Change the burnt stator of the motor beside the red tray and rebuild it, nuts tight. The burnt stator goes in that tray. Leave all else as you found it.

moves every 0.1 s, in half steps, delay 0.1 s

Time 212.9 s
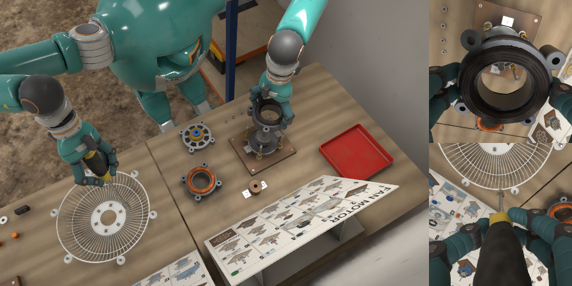C562 R431666318519594472540519590015t500483645i512515646m488516646e354633358 L534678370499600500564500423083t500554646i512454646m488456646e564611438

L525492528500492500500e514492530 B501499479
L521492527500492498500t500458493m500532491e511492528 B501500480
L519490525500492498500e511494527 B501500482
L520494523500494500500e512500522 B501500484
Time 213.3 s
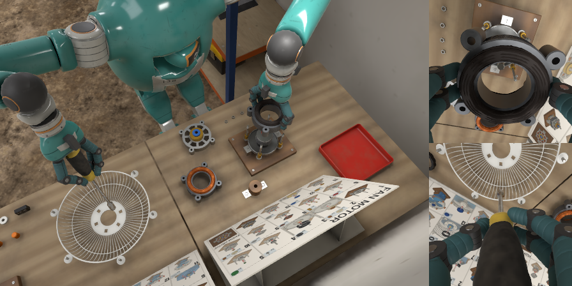C562 R422666318517594471546519587015t500483645i512515646m488516646e348633364 L534678369500600500563500423083t500554646i512454646m488456645e566610436

L517492517500496500500e512500520 B501500486
L511492516500496500500e509500517 B501500489
L508492513500496500500e504498511 B500500492
Le501496508 B500500495
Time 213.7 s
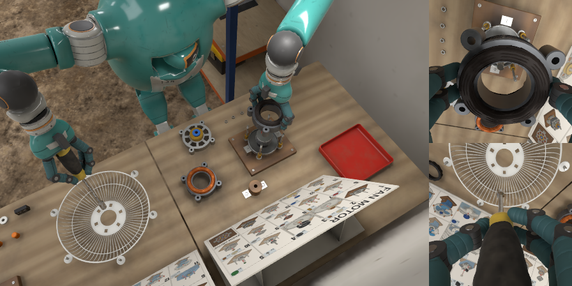C562 R417666319516594470549519585015t500483645i512515646m488516646e344633368 L534678369500600500563500423083t500554646i512454646m488456645e568611435

L501492504
hold
hold
hold
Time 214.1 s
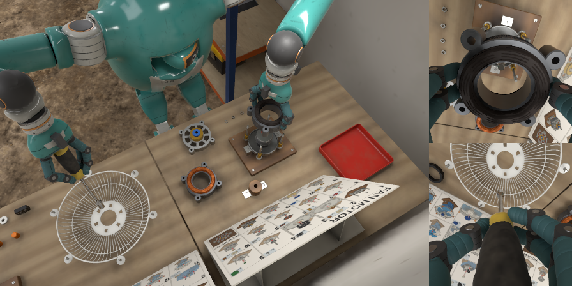C562 R416666319516594470550519585015t500483645i512515646m488516646e343633369 L534678369500600500563500423083t500554646i512454646m488456645e568611435

hold
L516492499
L536492496
L562494493
L583494489
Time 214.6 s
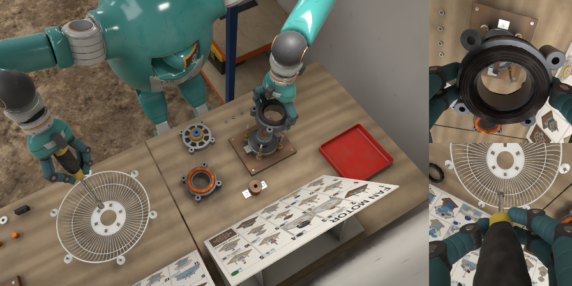C562 R416666319516594470550519585015t500483645i512515646m488516646e343633369 L538678369500600500563500423083t500554646i512454646m488456645e569612436

L597494487
L601496486
L601502486500500498500
L603506486e510518498
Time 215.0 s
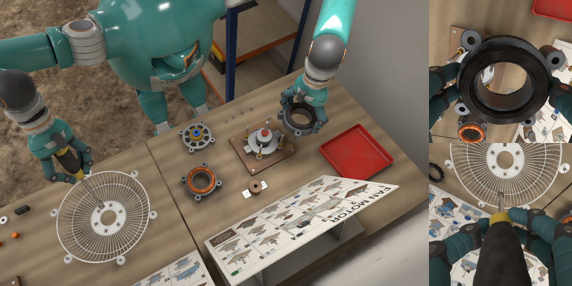C562 R417666319516594470550519585015t500483645i512515646m488516646e343633369 L557678366499600500563501423083t500554646i512454646m488456645e574616438

L601510486e507518493
L599512486e506522489
L599516488e505526483
L599514486e502528475
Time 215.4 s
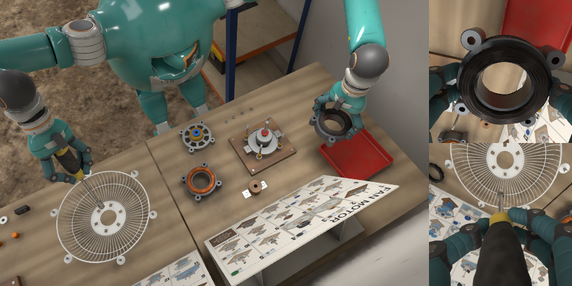C562 R416666319516594470550519585015t500483645i512515646m488516646e343633369 L582682362499600501563501423083t500554646i512454646m488456645e576623436

L593514487499500496500e498528466
L585512487e494530465
L567508490e494530465
L544502494e495520472
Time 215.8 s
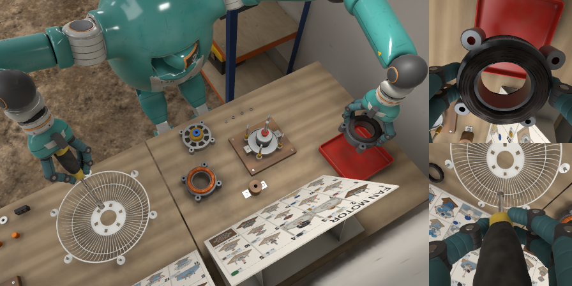C562 R417666319516594470550519585015t500483645i512515646m488516646e343633369 L600686360499600501563501422083t500554646i512454646m488456645e576629430

L520496498e496506489
Lt500457493i500533492e500500498
L498490500
L498492500
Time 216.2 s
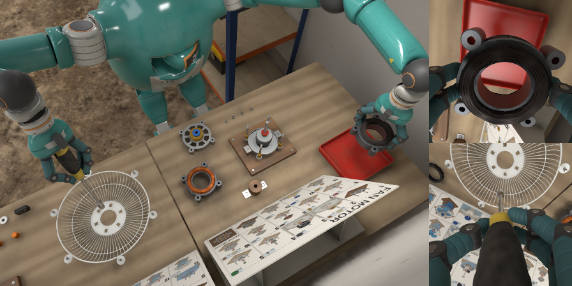C562 R417666319516594470550519585015t500483645i512515646m488516646e343633369 L606688359500600500563500422083t500554646i512454646m488456645e575632426

hold
hold
hold
L498506500
L496524503
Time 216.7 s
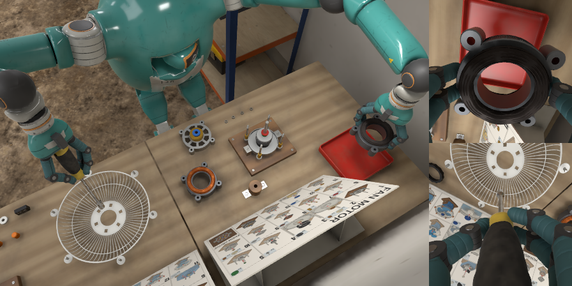C562 R417666319516594470550519585015t500483645i512515646m488516646e343633369 L606688359500600500563500423083t500554646i512454646m488456645e575632427

L497548505
L495562505498500500500e512516508
Re502506498 L493570505e509522504
Re500500500 L493568505e509526503
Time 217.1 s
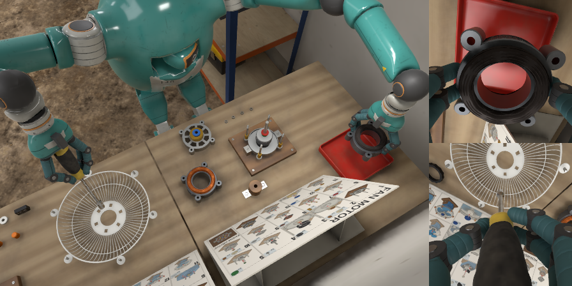C562 R417666319516594470550519585015t500483645i512515646m488516646e343633369 L606699359500600500563500423083t500554646i512454646m488456645e577635428

L494558503498500500500e508520501
L496552503
L496536503
L496520503
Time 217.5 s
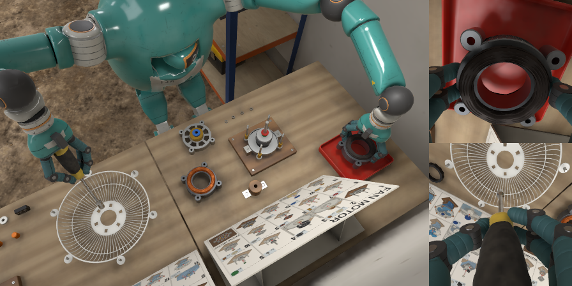C562 R417665319516594470550519585015t500483645i512515646m488516646e343633369 L605714360500600500563500423083t500554646i512454646m488456645e579641428

L498508502
L500506502
L500500500
hold
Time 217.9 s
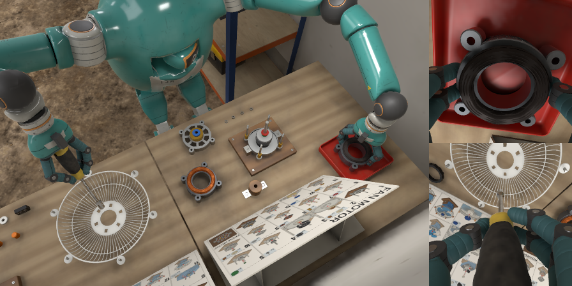C562 R416666319516594470550519585015t500483645i512515646m488516646e343633369 L605719360499600500563500423083t500554646i512454646m488456645e579643428

L498496500500500500500
hold
hold
L500502500t500477499i500517498m500517497
Lt500499500i500500501m500500501
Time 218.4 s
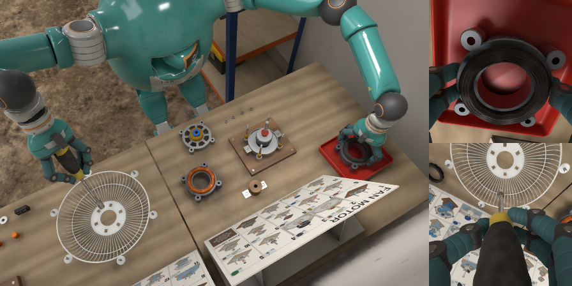C562 R416666319516594470550519585015t500483645i512515646m488516646e343633369 L605719360499600500563501423083t500554646i512454645m488456645e579643427

L498502500t500502500i500499501m500499502
Lt500503500i500498501m500498502
Lt500503500i500497500m500497501
Lt500505500i500491500m500490501
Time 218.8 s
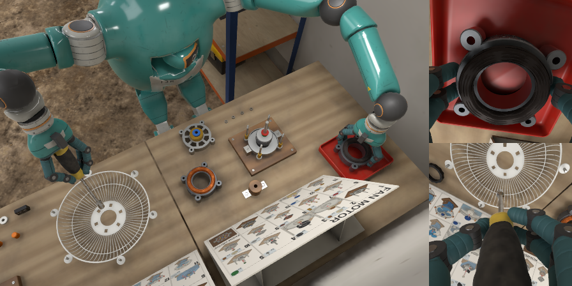C562 R416666319516594470550519585015t500483645i512515646m488516646e343633369 L604719360499600500563500423089t500558645i512451646m488453646e579643428

Lt500513499i500483500m500483500
Lt500510500i500486500
Lt500503500i500493500
Li500498500m500497500
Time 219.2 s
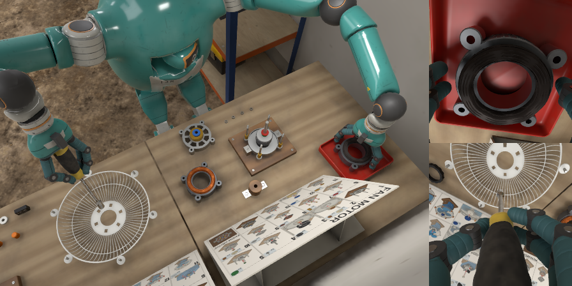C562 R416666319516594470550519585015t500483645i512515646m488516646e343633369 L604719360499600500563500423115t500569645i512437647m488437647e579643428

Lt500497500
Li500498500
L500492502i500497499
L500476500
L500458500i500496499
L500448500i500499500
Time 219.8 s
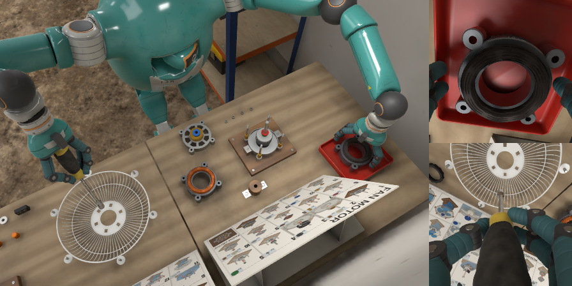C562 R416666319516594470550519585015t500483645i512515646m488516646e343633369 L604717360499600500563500423113t500565645i512436647m488436647e579642428

L493444497i500501500
L481436493
L468426491
L455412490
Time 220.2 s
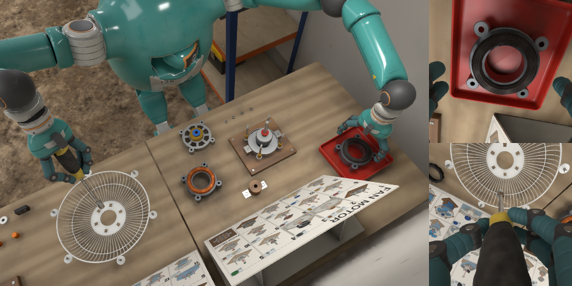C562 R416666319516594470550519585015t500483645i512515646m488516646e343633369 L603705360499600500563500423113t500565645i512436646m488436647e578637429

L441412486
L426420483500500502500e479454498
L411440481500498502500e477456494
L401462479500496500500e476462490
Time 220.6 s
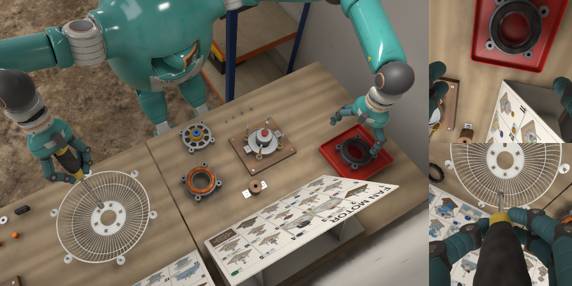C562 R416666319516594470550519585015t500483645i512515646m488516646e343633369 L590687357499600499563500423113t500565645i512436646m488436647e575627430

L394482476500496500500
L392492477500496502500
L388500477500496502500
L390500477500494502500
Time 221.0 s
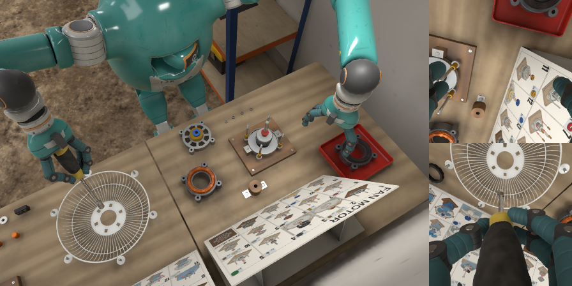C562 R416666319516594470550519585015t500483645i512515646m488516646e343633369 L568681352500600500566500425113t500565645i512436646m488436647e570621427

L390500475
L390500475500496500500
L390500477500496500500e450482460
L388498477500496500500
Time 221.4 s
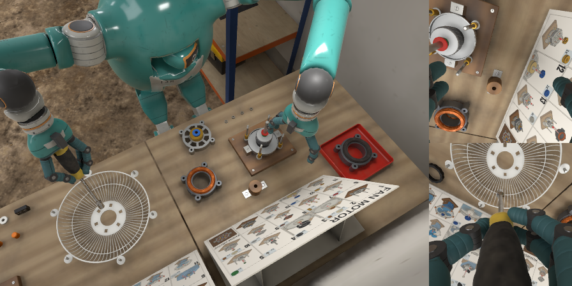C562 R416666319516594470550519585015t500483645i512515646m488516646e343633369 L544682347500600500568500427113t500565645i512436646m488436647e562618419

L391500479500494502500
L392500477
L392504477500496500500
L392512477500496500500
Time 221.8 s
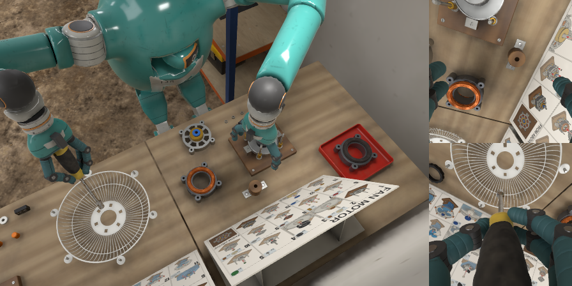C562 R416665319516594470550519585015t500483645i512515646m488516646e343633369 L517681342500600500571500430113t500565645i512436646m488436647e546616408

L396528478500496500500
L403548481500496500500
L418564484
L435578487498500502500e453532466
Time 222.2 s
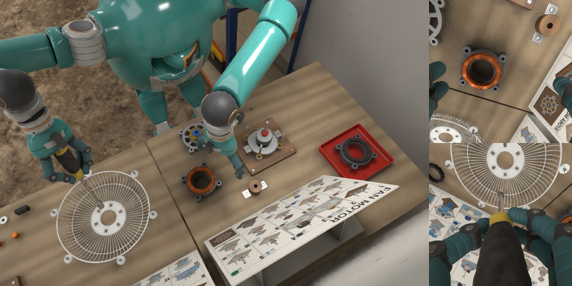C562 R416665319516594470550519585015t500483645i512515646m488516646e343633369 L498687338501600501573500432113t500565645i512436646m488436647e535619400

L452574490e467532475
L468556493
L483534497
hold
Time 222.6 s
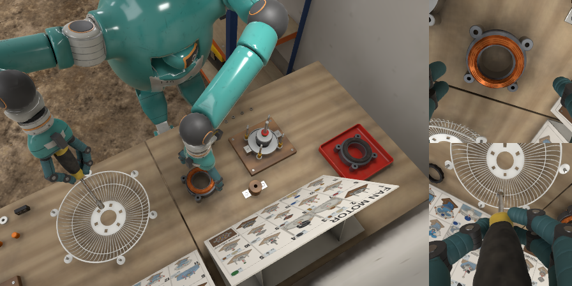C562 R416666319516594470550519585015t500483645i512515646m488516646e343633369 L487703335500600500573500432113t500565645i512436646m488436647e527626395

L498502500
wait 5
L502500500
hold
hold
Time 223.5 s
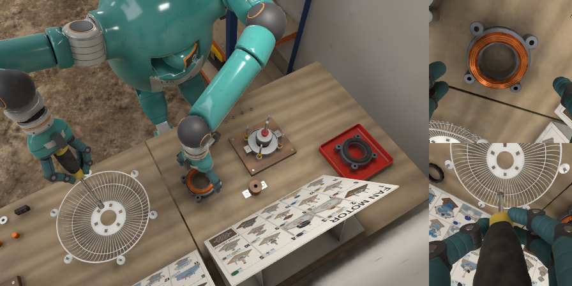C562 R416666319516594470550519585015t500483645i512515646m488516646e343633369 L486704335500600500573500432113t500565645i512436646m488436647e527627394

hold
L499520506
L496540511500502500500
L496558509
L497564505
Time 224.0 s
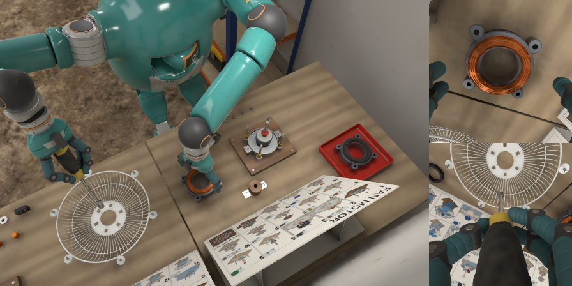C562 R416666319516594470550519585015t500483645i512515646m488516646e343633369 L486708336500600500573500431113t500565645i512436646m488436647e527628394

L498556502
L500536500
L502516500
L500504500
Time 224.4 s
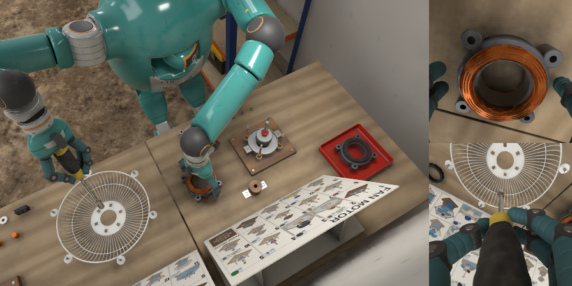C562 R416666319516594470550519585015t500483645i512515646m488516646e343633369 L485719337500600500573500431113t500565645i512436646m488436647e527634392

hold
hold
Lt500491500i500509500m500508500
Lt500488500i500513500m500512500
Lt500489500i500513500m500512500
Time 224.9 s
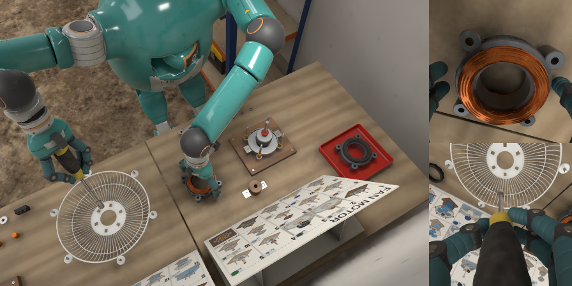C562 R416666319516594470550519585015t500483645i512515646m488516646e343633369 L485720337500600500573500431105t500561645i512440646m488439647e527634392

Lt500493500i500513500m500512500
Lt500507500i500513495m500512498
Li500509495m500512494
L500500500t500497501i500504501m500506498
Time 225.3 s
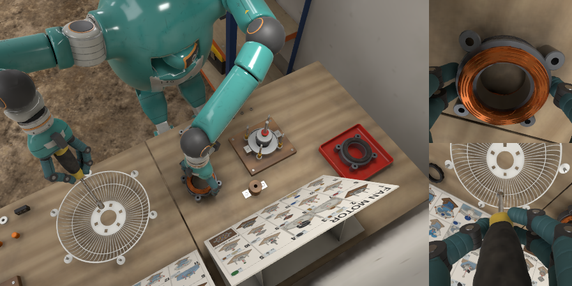C562 R416666319516594470550519585015t500483645i512515646m488516646e343633369 L485720337500600500573500431088t500558646i512453644m488454646e527634392

Lt500478501i500513503m500511502
Lt500462498i500522501m500520501
Lt500461496i500529497m500527498
Lt500461495i500531493m500531494
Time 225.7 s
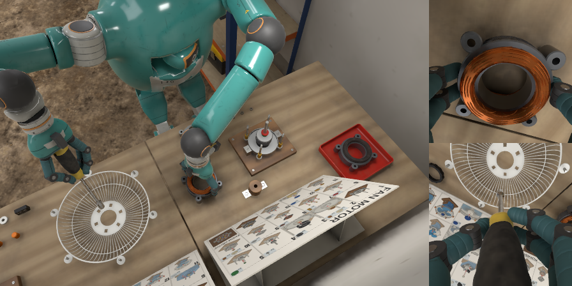C562 R416665319516594470550519585015t500483645i512515646m488516646e343633369 L486720337500600500573500431083t500555646i512455646m488456646e527634392

Lt500458493i500534489m500533491
L498496500
L500484500i500532490
L500466500
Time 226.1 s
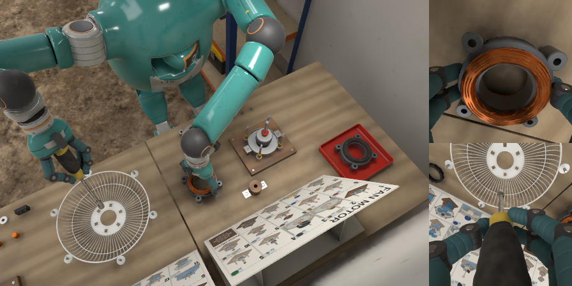C562 R416666319516594470550519585015t500483645i512515646m488516646e343633369 L485720337500600500573500431082t500556645i512457645m488457645e527634392

L500446498
L500426498
L502402498
L507388503500502500500
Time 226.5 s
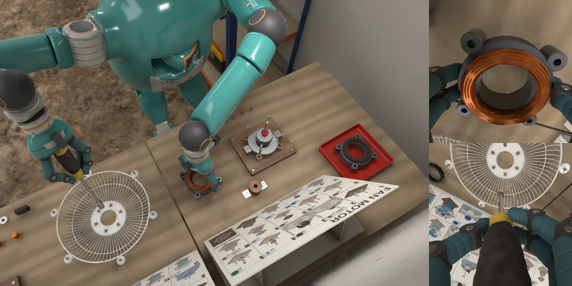C562 R416665319516594470550519585015t500483645i512515646m488516646e343633369 L486709337500600500572500431082t500556645i512456644m488457645e528630393

L516390509500506500500
L532400519500516500500
L548408528500528500500e542452539
L559424536500536498500e553458545
